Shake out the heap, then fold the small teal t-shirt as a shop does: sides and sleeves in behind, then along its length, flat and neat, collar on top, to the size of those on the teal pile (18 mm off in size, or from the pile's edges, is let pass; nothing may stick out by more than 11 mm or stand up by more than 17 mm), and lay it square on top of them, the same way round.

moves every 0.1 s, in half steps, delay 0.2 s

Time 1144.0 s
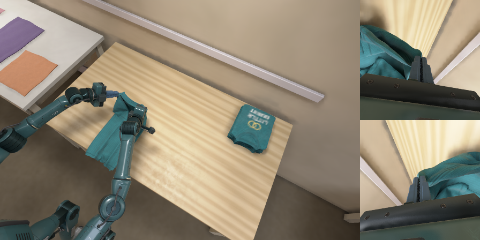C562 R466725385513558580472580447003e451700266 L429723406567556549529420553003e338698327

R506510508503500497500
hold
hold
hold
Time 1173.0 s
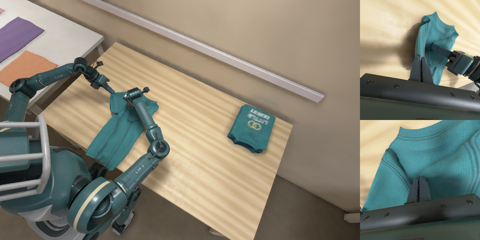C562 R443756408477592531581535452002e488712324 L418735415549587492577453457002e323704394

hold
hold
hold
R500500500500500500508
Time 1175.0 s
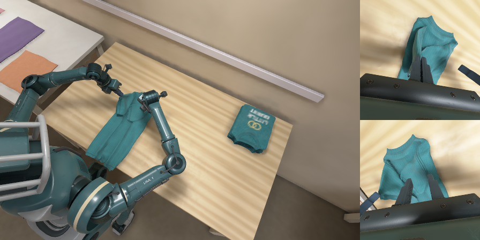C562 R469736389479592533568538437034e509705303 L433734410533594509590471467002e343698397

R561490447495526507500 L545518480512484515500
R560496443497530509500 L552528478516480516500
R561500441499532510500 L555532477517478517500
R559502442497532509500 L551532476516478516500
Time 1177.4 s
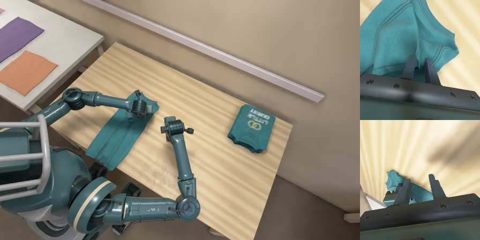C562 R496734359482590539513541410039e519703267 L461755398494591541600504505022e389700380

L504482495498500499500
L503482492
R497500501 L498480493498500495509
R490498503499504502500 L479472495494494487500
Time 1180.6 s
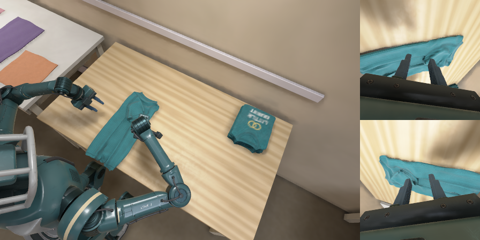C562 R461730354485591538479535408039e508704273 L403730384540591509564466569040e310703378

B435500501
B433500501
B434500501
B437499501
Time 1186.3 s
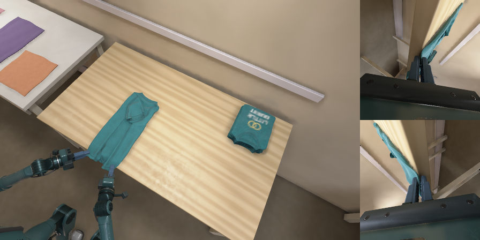C562 R426758318493535593480591464006e443760196 L395759335581536546519409537005e283758283

hold
R501496503 L498490499
R502480501496500501500 L497474501
R506466508495500502500 L501460509497500503500e508486531
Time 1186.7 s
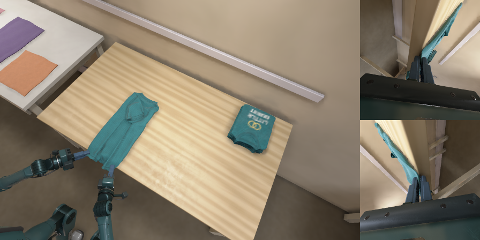C562 R426758318493535593480591464005e443760196 L394759335581536546519409537004e283759283

R509458516492502504500 L507456517494498504500e519482543
R512458521490502503500e522482546 L509458522492498506500e525482543
R514456522490502503490e523478548 L510458525492498506500e528480540
R514458522490502503500 L510458527494498506500
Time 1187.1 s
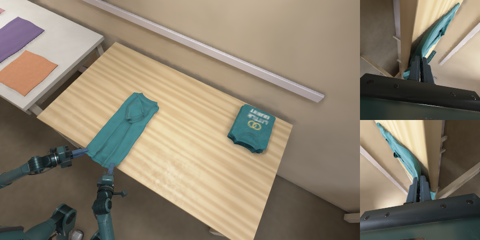C562 R428751320493540592478589460004e447758204 L395751338580540546521411540004e286756290

R513460524492502506500 L512460527494498506500
R515462524492502504500 L512462527492500506500
R515460524492500504500 L510462527492500506500
R512458526492500504500 L510460527492498504500
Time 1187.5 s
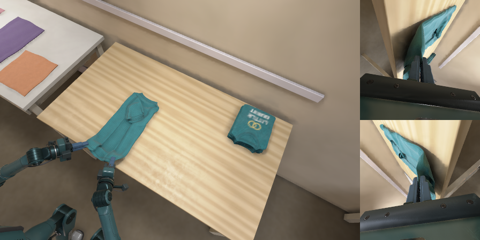C562 R431742325493545589476586454003e450753214 L397742343577546544524414546004e292751299

R512460526490502505500 L512460527492498504500
R516462527490502505500 L513462530492498506500
R517462529490502503500 L514462533491498507500
R518460532490502503500 L514462533491498507500
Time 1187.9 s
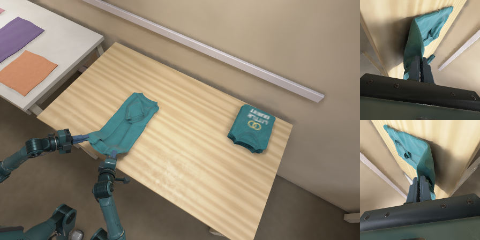C562 R433734331492551586473582449003e452747225 L400734349575551542527418551004e299745306

R517460531488502504500 L514462533491498507500
R517460529488504504500 L513462534491498507500
R517460531490504503500 L516460533491498507500
R516464533490502503500 L515464535491496507500
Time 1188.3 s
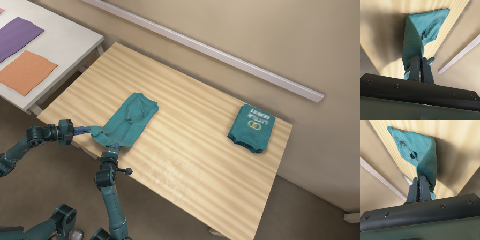C562 R437727337492557582471577444003e453741234 L402727355572556540530423556004e306739311

R518468534490502503500 L517468536491496507500
R520468535489502502500 L519470536491498507500
R518468534488502504500 L520468535494498506500
R518468534490502505500 L520468535494498506500
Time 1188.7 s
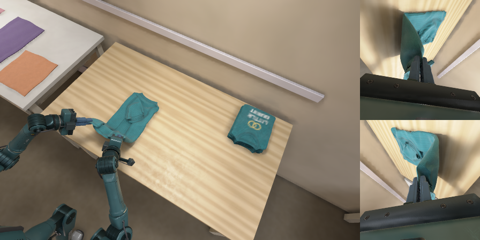C562 R442718345493563577467572438003e453729246 L406718364568564537533429562004e316727318

R517470536490502503500 L520470535491498507500
R520472539489502502500 L520474539491498507500
R520478541489504502500 L521478543491496507500
R521480542489504502500 L523480544490496509500
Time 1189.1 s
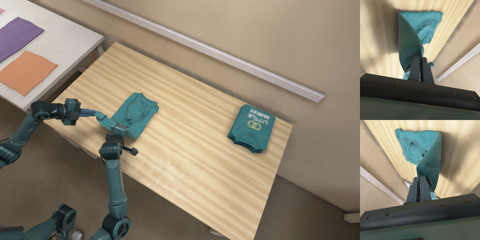C562 R445711353492569572465565433003e451717255 L410711372564569534536435567004e325716321

R521482537489502502500 L522480540493496508500
R513486524 L513486524496498505500
R504496508498502499500
hold
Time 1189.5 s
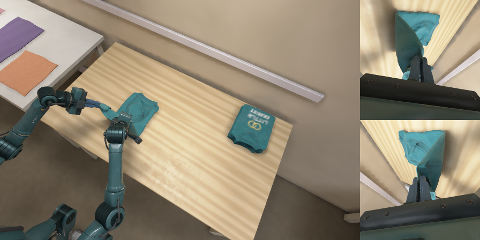C562 R450707361492575566462559428003e447704261 L415707380559575531538441572004e333703321

hold
R500500500
hold
hold
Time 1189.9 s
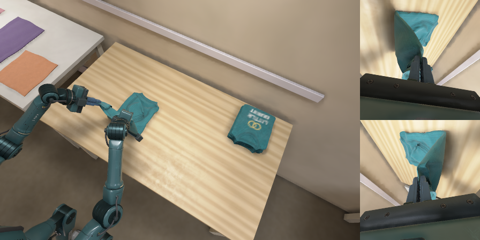C562 R450707361493575566462559429003e447704261 L415707380559575531538441572004e333703321

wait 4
R499500497 B501500500
L499500497 B502500500
R499500496 L498500495 B503500500
R498500493 L496502494 B503500500
R496500492 L496502492 B504500500
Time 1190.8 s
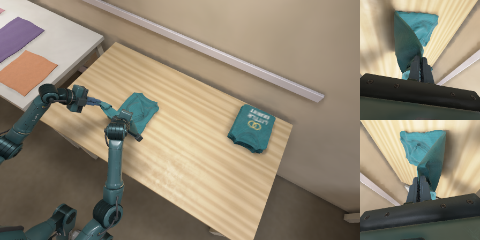C562 R450707362493575566462559429003e447704262 L415707381559575531538441572004e333704322

R494502492 L495500490 B505500500
R495500490 L495500490 B506500500
R494500487 L494500487 B507500500
R492500487 L492500487 B507500500
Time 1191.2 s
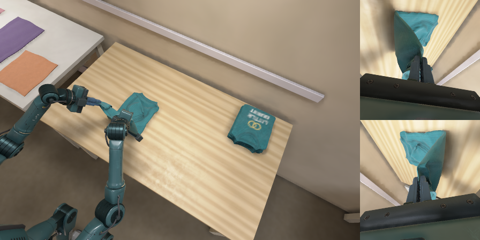C562 R450707361493575566462559429003e449706262 L415707380559575531538441571004e333706324

R492500487 L492500487 B508500500
R493500485 L491500484 B509500500
R491500482 L491500482 B510500500
R492502480 L491502482 B511500500
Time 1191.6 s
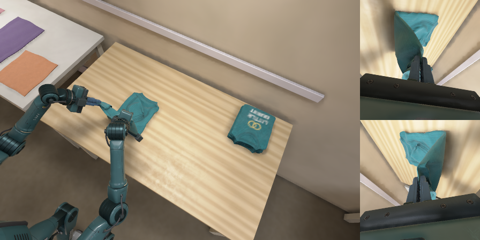C562 R450707361493575566462559429003e452709264 L415707380559575531537441572004e332708327

R490500480 L490500480 B511500500
R488500479 L488500479 B512500500
R486500478 L487500476 B512500499
R489500477 L487502476 B513500499
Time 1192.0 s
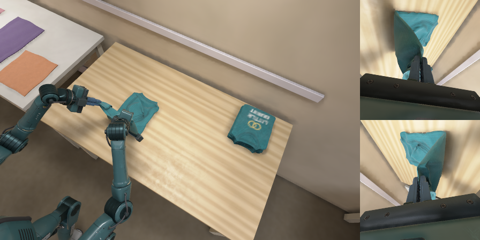C562 R450707361493575566462559429003e456712266 L415707380559575531538441571004e332711332

R489500477 L487500476 B514500500
R488500474 L486500474 B514500500
R486500474 L486502474 B515501500
R487500472 L487500472 B515501500
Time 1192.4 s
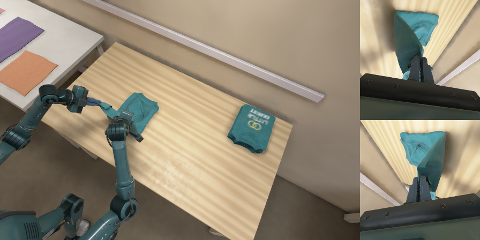C562 R450707361492575566462559429003e460715269 L415707380559575531538441571004e332714337

R486500474 L484500473 B516500500
R484500473 L485500471 B516500500
R485500471 L485498469 B516500500
R485502471 L485502471 B516500500
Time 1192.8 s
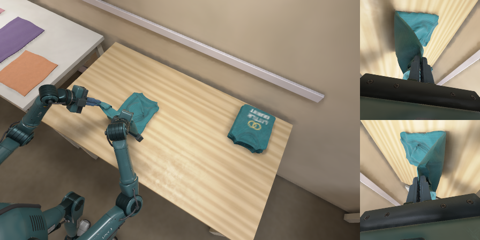C562 R450707361492575566462559429003e464718272 L415707380559575531537441571004e332717342

R485500469 L483500471 B517500500
R483500469 L483500469 B518500500
R483500469 L485502469 B518500499
R483500469 L483500469 B517500499
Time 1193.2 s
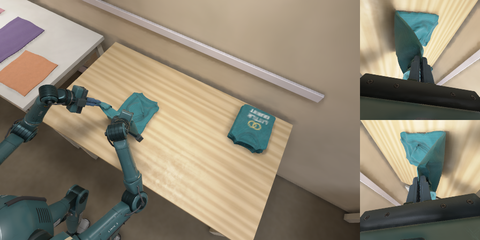C562 R450707361492575566462559429003e468720275 L415707380559575531538441571004e332719347

R485500469 L483500469499500502500 B517500500
R483500469 L483500469 B518500500
R483500469 L483502469 B518500500
R485500469 L483500469 B518500500
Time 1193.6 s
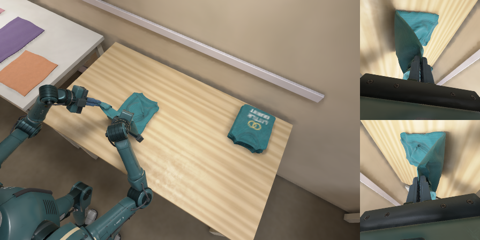C562 R450707361492575566462559429003e473724281 L415707380559575531538441571004e334722355

R483500469 L483500469 B517500500
R483500469 L483500469 B517500500
R485500469e495512496 L483502469 B517501500
R485500471 L483500469 B517501500
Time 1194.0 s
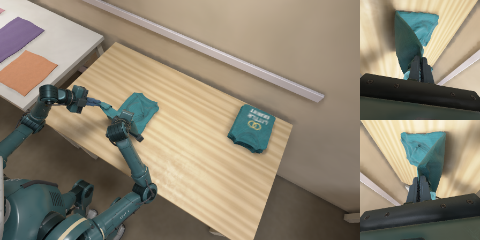C562 R450707360492575566462559429003e476725284 L415707380559575531538441571004e335723359

R482500472498500499500 L483500471 B517500499
R485500471 L485500471 B517500499
R485502469 L487500472 B517500500
R485500471 L485500471e501510496 B516500500
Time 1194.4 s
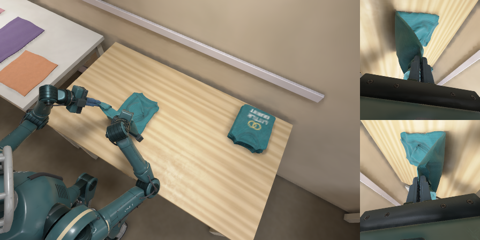C562 R450707360493575566462559429003e480728291 L415707380559575531538441571004e337725367

R486500474 L485500471 B515500500
R486500474 L487500472 B515500500
R486500474 L486500474 B515500500
R487500476500500500500 L487502476 B514500500
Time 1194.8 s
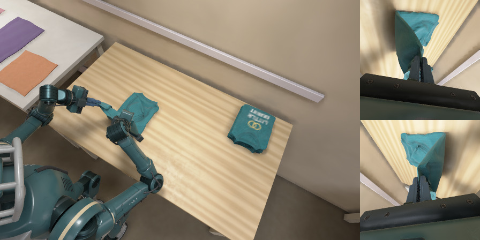C562 R450707360492575566462559428003e483729296 L415707379559575531538441571004e340727372

R487500476 L487500476 B513500500
R487498476 L487500476 B513500500
R488500479 L488500479 B513500500
R490500480 L490500480 B512500500
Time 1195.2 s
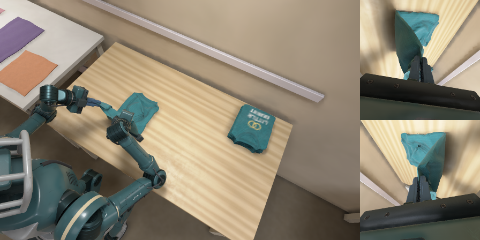C562 R450707360492575566462559429003e487729300 L415707379559575531538441571004e342728377

R490500480 L490500480 B511500500
R490498481 L490500481 B510500500
R491500484 L491500484e492496504 B509500500
R493500485 L491500484e490492505 B509500500
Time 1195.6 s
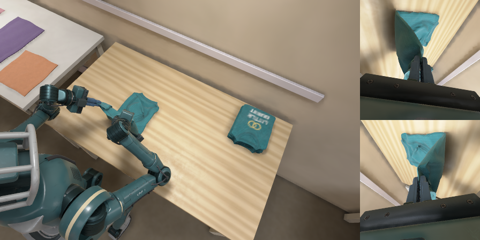C562 R450707360492575566462559428003e491727303 L415707379559575531538441571004e345728381

R493500485 L493500485e492492506 B508500499
R494500487 L494500487e492494506 B507500499
R493500489500502500500 L493500489e494496504 B506500500
R495498490 L493500489e495496502 B506500500
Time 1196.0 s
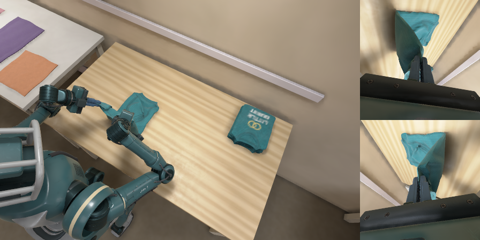C562 R451707360492575566462558428003e495726305 L416707380559575530538441571004e345726385

R496500492 L496502492e497496501 B505500500
R498500495 L498500493e497496501 B504500500
R498500495 L498500495 B503500500
R498500495 L497500497
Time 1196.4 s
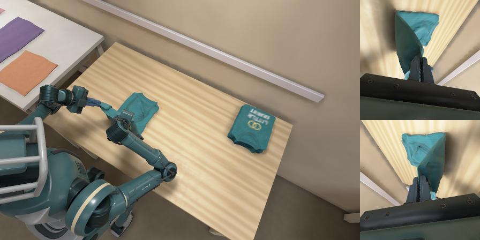C562 R451707360493575566461559429003e497725306 L416707380559575530538441571004e345726387

B501501500
hold
L498500499
hold
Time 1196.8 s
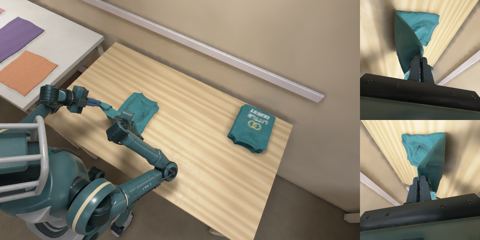C562 R451707360493575566461559429003e497725307 L416707380559575530538441571004e345726388

hold
hold
hold
R509504518496500501500e511490493 L509504518497500503500e487490506
R517508536493500502500e521478488 L519508536494498506500e479478512
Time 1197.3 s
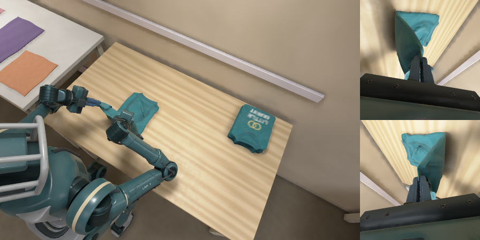C562 R450707360493575566461559429003e497725307 L415707380559575530538441571004e345726388

R523512544490500503500e524474487 L523510544492498506500e476472513
R523512542490500503500e523472489 L523512544492498506500e478472514
R523518542490500505500e524470487 L523518544491498507500e477470511
R523526544488500504500e513478492 L524528547489498507500e487478508
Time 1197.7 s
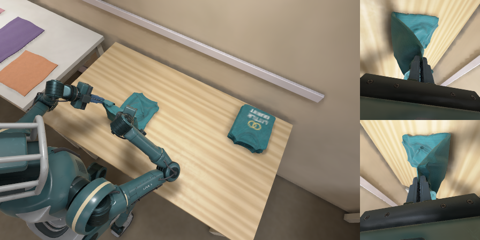C562 R454709368492579561461554426003e501719305 L419709387555579528540446574004e340720390

R524532545487500506500 L524532547489498507500
R523534544487502506500 L524532547488498509500
R520532539488502504500 L522532540488500509500
R517530531489502502500 L518530532491500507500
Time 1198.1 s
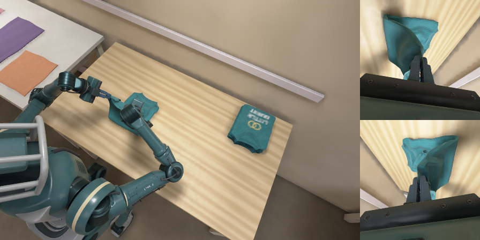C562 R459715377489583554459545421003e502717305 L424715397550583522541454579004e340718391

R515530529489502502500 L517532529491498507500
R515530529486502504500 L517530531490498509500
R515532529486500504500 L517530531490498509500
R515530529488500504500 L515530529491498507500
